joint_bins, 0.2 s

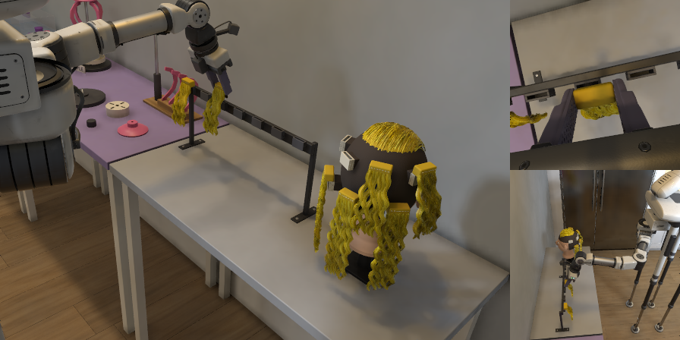R joints -74 91 82 75 94 73 -5, 824 372 262, 42 3 -91, 7 -100 0, 39. Torso joints 688. Base. Camera 92 -644 739, 56 66 -50, 78 -62 6

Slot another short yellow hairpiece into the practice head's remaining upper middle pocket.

124 127 123 152 131 135 115 69 130 128 128 128
